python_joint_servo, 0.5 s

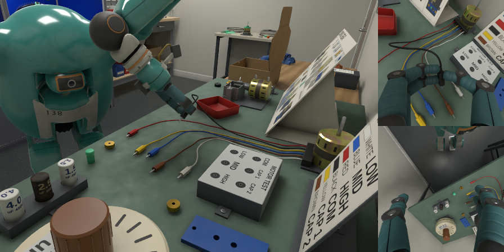R joints 160 63 -71 96 136 -115 -8, 355 -110 333, 0 0 -100, 0 100 0, 126, tips 0 -75 146, 12 74 147, -12 74 147. L joints 154 46 -119 96 -87 95 62, 573 194 105, 29 64 -71, 96 -21 20, 5, tips 0 12 128, 12 -10 129, -12 -10 130. Torso joints 346. Base. Camera 1033 -115 338, -75 50 -44, 53 84 5
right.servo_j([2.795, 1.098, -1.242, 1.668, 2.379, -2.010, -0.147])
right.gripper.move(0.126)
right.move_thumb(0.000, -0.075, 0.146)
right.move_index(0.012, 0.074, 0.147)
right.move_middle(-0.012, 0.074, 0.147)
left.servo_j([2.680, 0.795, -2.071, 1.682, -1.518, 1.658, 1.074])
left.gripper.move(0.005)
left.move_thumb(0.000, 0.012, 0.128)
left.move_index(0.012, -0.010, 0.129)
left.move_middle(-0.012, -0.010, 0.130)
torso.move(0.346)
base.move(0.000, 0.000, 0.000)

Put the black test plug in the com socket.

right.servo_j([2.794, 1.098, -1.242, 1.667, 2.378, -2.010, -0.147])
left.servo_j([2.651, 0.716, -2.173, 1.663, -1.778, 1.676, 0.903])
left.gripper.move(0.000)
left.move_thumb(0.000, -0.001, 0.119)
left.move_index(0.012, 0.001, 0.123)
left.move_middle(-0.012, 0.002, 0.123)
